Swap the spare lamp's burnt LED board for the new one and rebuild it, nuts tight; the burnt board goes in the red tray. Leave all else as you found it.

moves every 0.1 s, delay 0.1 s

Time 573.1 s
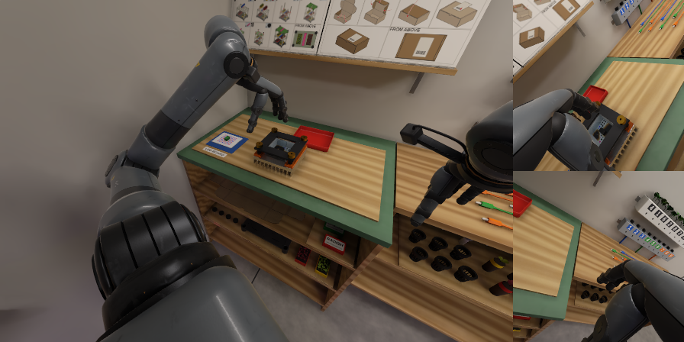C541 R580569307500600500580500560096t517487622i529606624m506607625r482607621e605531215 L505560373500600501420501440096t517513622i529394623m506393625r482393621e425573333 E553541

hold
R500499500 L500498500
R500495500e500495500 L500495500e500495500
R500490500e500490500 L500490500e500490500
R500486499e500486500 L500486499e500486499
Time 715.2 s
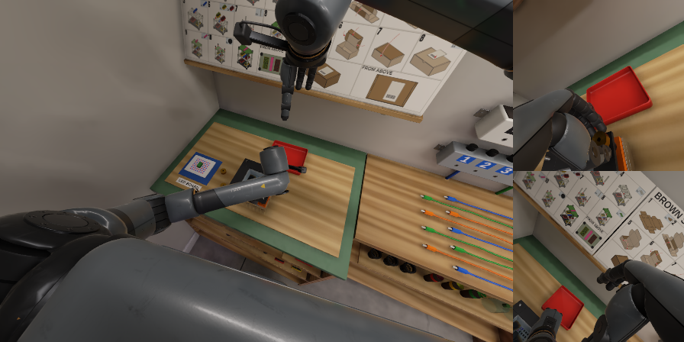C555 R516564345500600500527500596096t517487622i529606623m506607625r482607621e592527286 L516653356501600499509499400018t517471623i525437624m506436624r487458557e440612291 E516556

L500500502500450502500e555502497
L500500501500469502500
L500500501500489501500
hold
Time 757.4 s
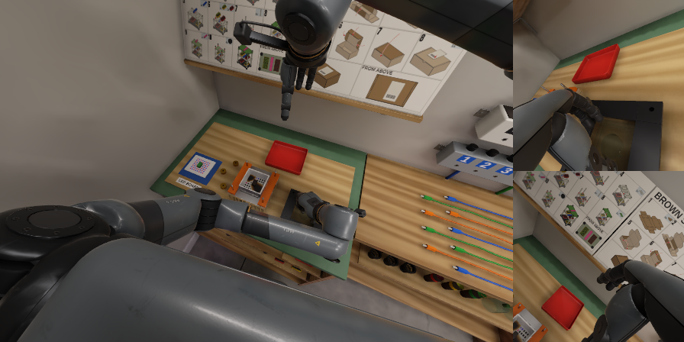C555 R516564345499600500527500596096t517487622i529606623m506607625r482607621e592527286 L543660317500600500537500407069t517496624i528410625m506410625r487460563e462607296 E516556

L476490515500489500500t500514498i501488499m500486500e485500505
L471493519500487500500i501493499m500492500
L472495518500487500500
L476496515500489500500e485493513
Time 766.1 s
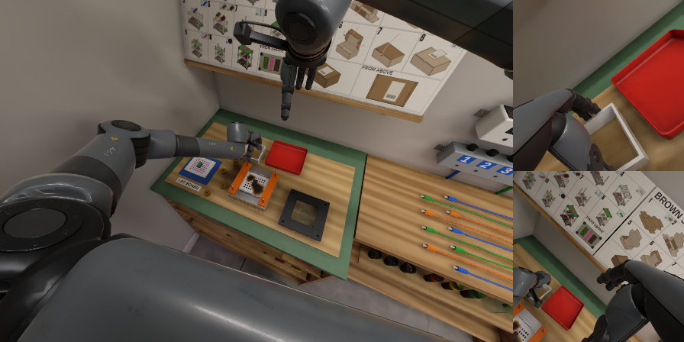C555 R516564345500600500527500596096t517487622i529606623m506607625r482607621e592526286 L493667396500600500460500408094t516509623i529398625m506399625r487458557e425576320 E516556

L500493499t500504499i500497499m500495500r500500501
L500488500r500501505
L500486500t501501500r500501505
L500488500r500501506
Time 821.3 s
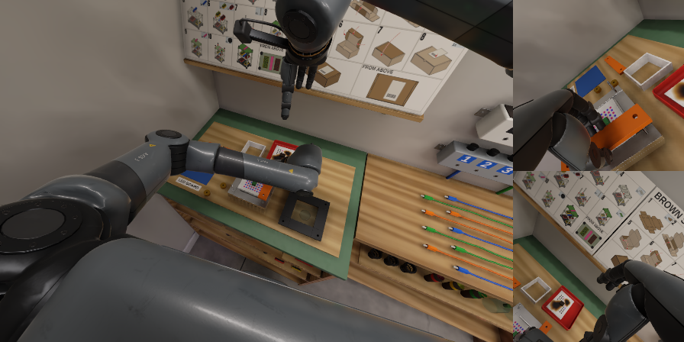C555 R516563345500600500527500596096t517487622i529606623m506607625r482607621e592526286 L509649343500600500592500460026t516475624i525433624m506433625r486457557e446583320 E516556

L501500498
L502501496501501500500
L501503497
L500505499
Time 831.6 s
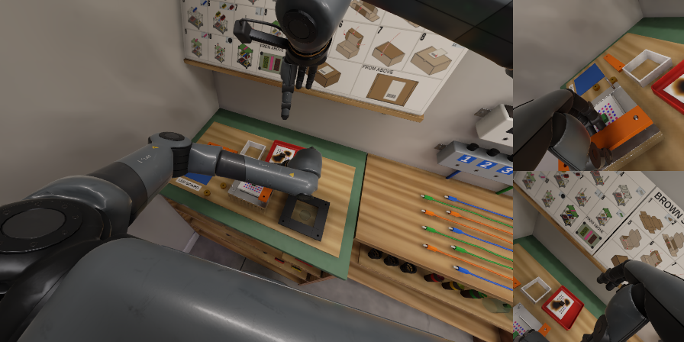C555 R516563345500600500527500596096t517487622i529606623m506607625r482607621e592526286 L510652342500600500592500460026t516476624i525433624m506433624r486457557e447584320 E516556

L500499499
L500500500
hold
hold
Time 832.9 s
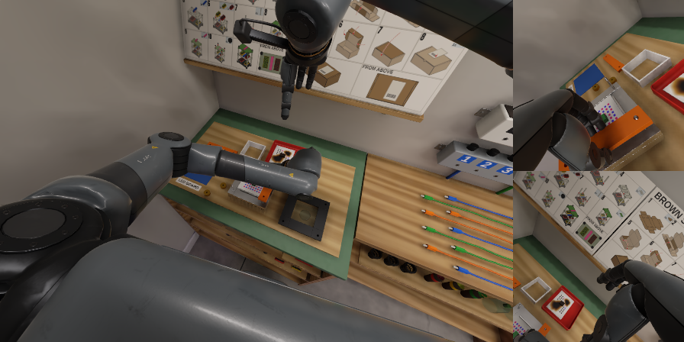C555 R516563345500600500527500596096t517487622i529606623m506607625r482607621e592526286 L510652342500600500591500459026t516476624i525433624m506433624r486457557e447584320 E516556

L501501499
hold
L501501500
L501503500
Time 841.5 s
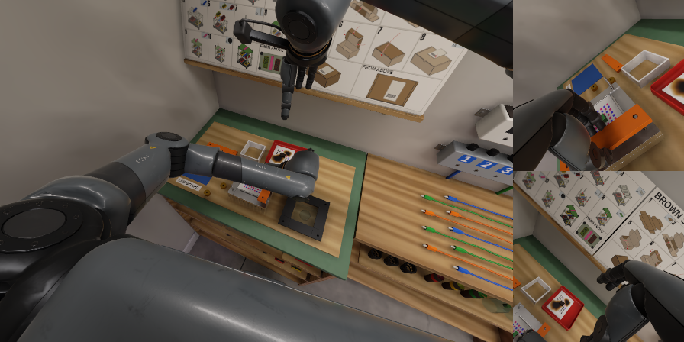C555 R516563345500600500527500596096t517487622i529606623m506607625r482607621e592526286 L509653342502600502591499458026t517476624i525433624m506433624r486457557e445584320 E516556

L500504500
L499505500
L499507500
L500500500
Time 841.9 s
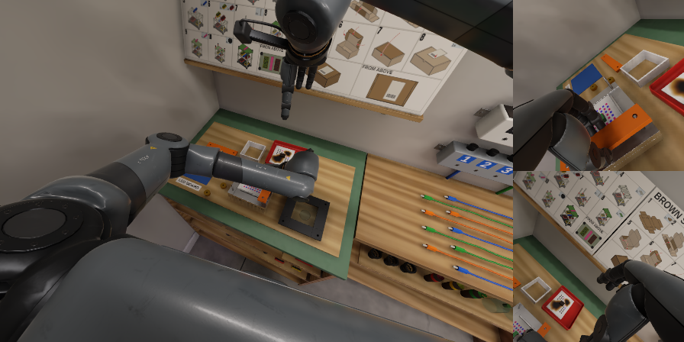C555 R516563345500600500527500596096t517487622i529606623m506607625r482607621e592526287 L509653343502600502591499458026t517475624i525433624m506433624r486457557e446585320 E516556

hold
hold
hold
hold
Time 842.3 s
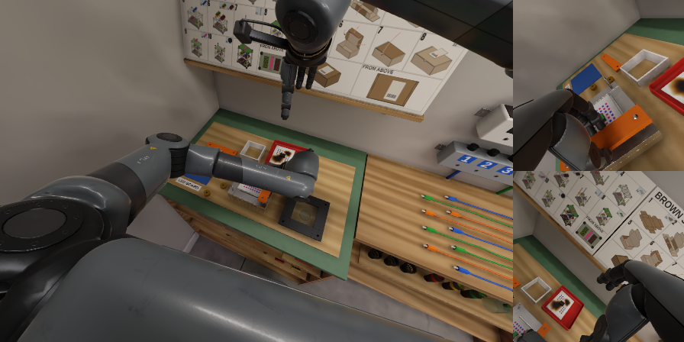C555 R516563345499600500527500596096t517487622i529606623m506607625r482607621e592526286 L509653342502600501591499458026t517476624i525433624m506433624r486457557e446585319 E516556

hold
L499499500
hold
L499500499499499500500
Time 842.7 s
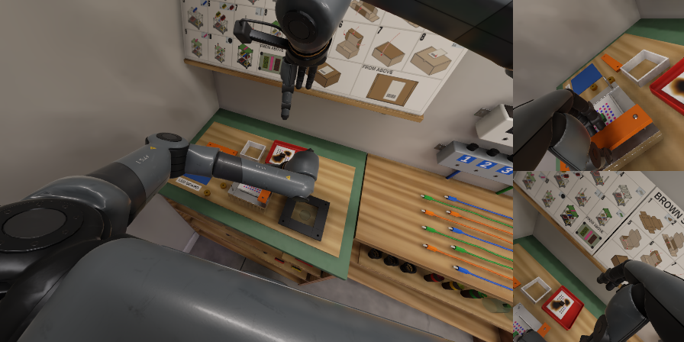C555 R516563345499600500527500596096t517487622i529606623m506607625r482607621e592526286 L509653342502600502591499458026t517476624i525433624m506433624r486457557e445585320 E516556

hold
L500501499
L500501500
L500501501
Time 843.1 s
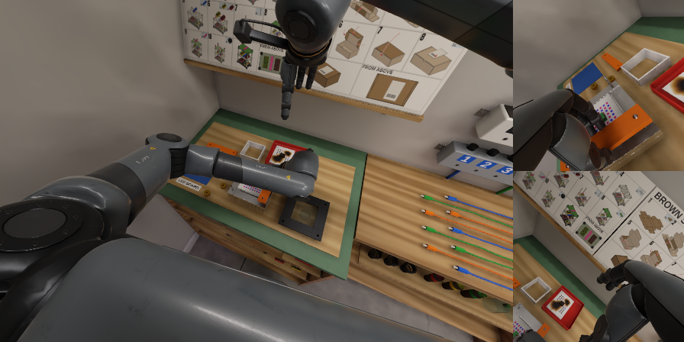C555 R516563345500600500527500596096t517487622i529606623m506607625r482607621e592526286 L509653342502600501591499459026t517476624i525433624m506433624r486457557e446585319 E516556

L500501501
L499501501
L499501500
L499501500
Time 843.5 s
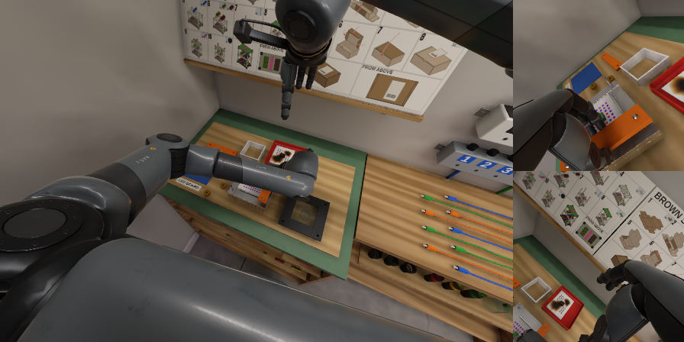C555 R516563345499600500527500596096t517487622i529606623m506607625r482607621e592526286 L509654342502600501591498459026t517476624i525433624m506433624r486457557e445585319 E516556

L499503500
L499505500
L500506500
L500505500
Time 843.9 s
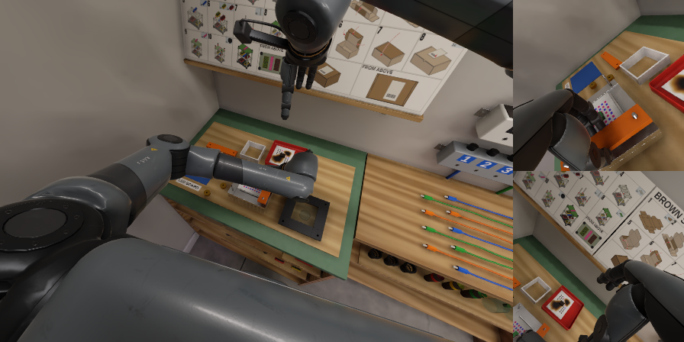C555 R516563345499600500527500596096t517487622i529606623m506607625r482607621e592526286 L509655342502600501591499459026t517476624i525433624m506433624r486457557e446585319 E516556

L499505500
L499505500
L500505500
L500505500
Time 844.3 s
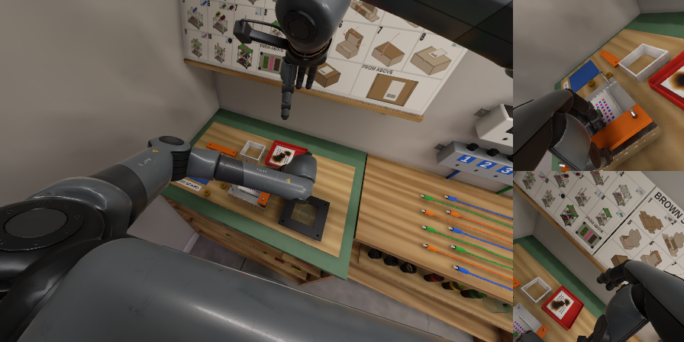C555 R516563345499600500527500596096t517487622i529606623m506607625r482607621e592526286 L509658342502600501591499459026t517476624i525433624m506433624r486457557e446586318 E516556

L500505500
L500505500
L499505500
L499505500
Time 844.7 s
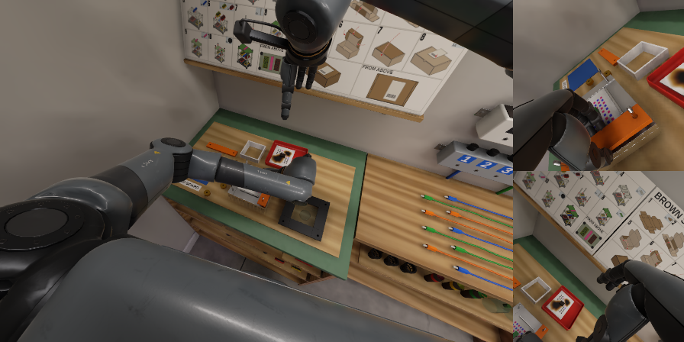C555 R516563345500600500527500596096t517487622i529606623m506607625r482607621e592526286 L509660342502600501591499458026t517476624i525433624m506433624r486457557e447587318 E516556

L500505500
L500504500
L499502500t502474492m500512496
hold
hold
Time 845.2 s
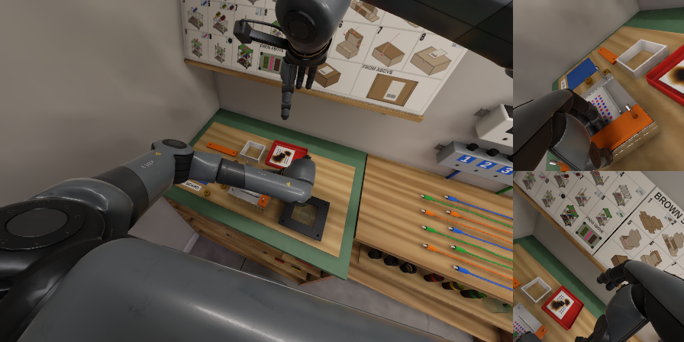C555 R516563345499600500527500596096t517487622i529606623m506607625r482607621e592526286 L509662342502600501591499459026t516476624i525433624m506433624r486457557e447588318 E516556

Lt502481495i500510497m500509497
L499501500t500495499i500503499m500503499
L499500500t500501500i500499500m500499500
L500498500t500501500i500498500m500498500
L500489500t500501500i500498500m500498500
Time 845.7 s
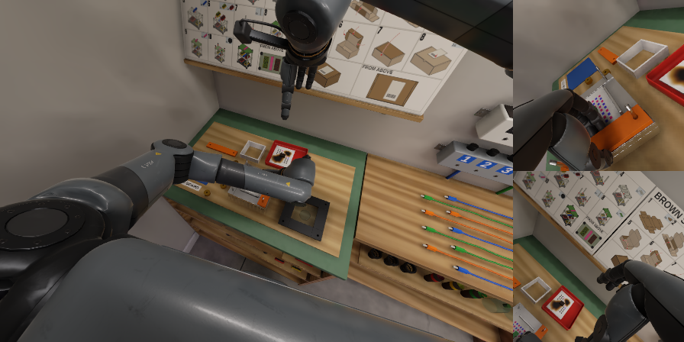C555 R516563345500600500527500596096t517487622i529606623m506607625r482607621e592526286 L509662342502600501591499459029t516478624i525433624m506433624r486457557e447588318 E516556

L499479501499501501500t500501500i500497500m500498500e497490506
L493478508499506502500t500505499i501494500m500494500r500501502
L485480517500513501500t501508499i501491500m500490500r500502505
L476484525500519500500t501506500r500503507
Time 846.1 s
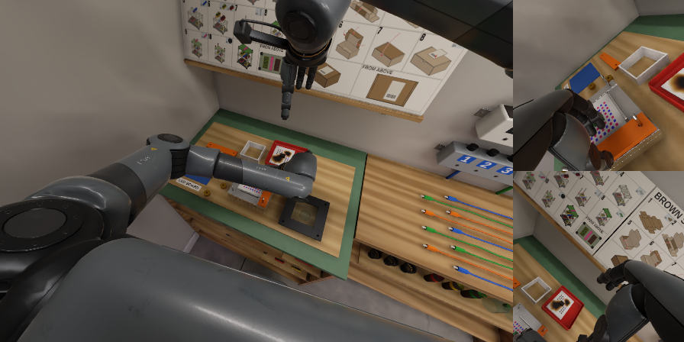C555 R516564345499600500527500596096t517487622i529606623m506607625r482607621e592526286 L507654345500600500588500453038t516481623i526427624m506427624r487458558e442582321 E516556

L470487532500524500500r500502506
L467491534500526500500r500501504e458470504
L467492535500526499500r500500503e458469500
L468495534500526499500
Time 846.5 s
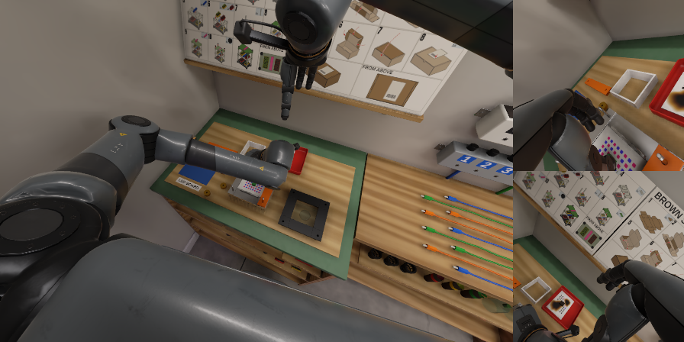C555 R516564345499600500527500596096t517487622i529606623m506607625r482607621e592526286 L494648359500600500565500424048t517486624i526422624m506421624r487460565e424570322 E516556

L468498535500527500500
L467502535500527500500
L467505535500526499500
L468512533500525499500e478487489
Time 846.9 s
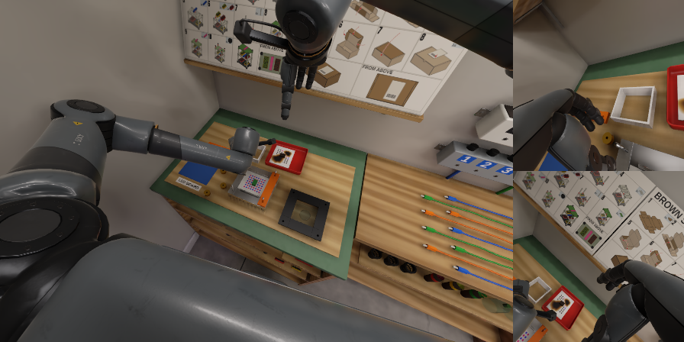C555 R516563345499600500527500596096t517487622i529606623m506607625r482607621e592526286 L479648374500600500529500404048t517486624i526421624m506421624r487460566e409561317 E516556

L470519533500524499500e486493492
L471523532501523499500e492501494
L471525531501523499500e497504497
L472525530500522499500
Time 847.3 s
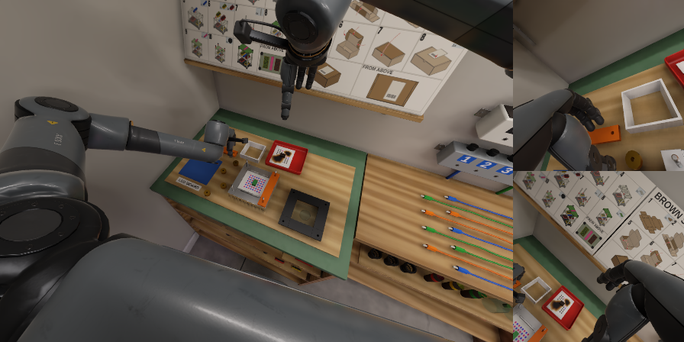C555 R516564345499600500527500596096t517487622i529606623m506607625r482607621e592526286 L466656388500600500492500400048t517486624i526421624m506421624r487460567e405560315 E516556

L474524529500521499500
L479520523500517499500
L485513516501512500500
L493506509
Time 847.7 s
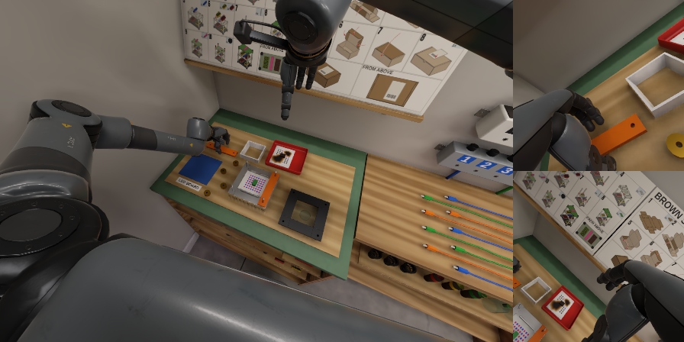C555 R516564345500600500527500596096t517487622i529606623m506607625r482607621e592526286 L455665399500600499463499407048t517486624i526421624m506421624r487460567e409562317 E516556

L499502502500501500500
hold
hold
L500500500
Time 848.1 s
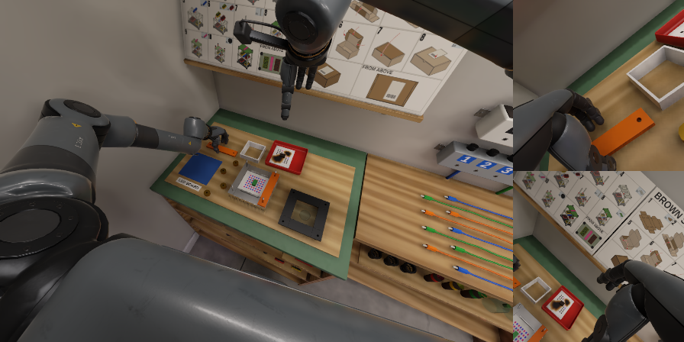C555 R516564345500600500527500596096t517487622i529606623m506607625r482607621e592526286 L454666401500600500461500408048t517486624i526421624m506421624r487460567e410562318 E516556

L501501501501500500500
L503501501
L502503500
L501503500
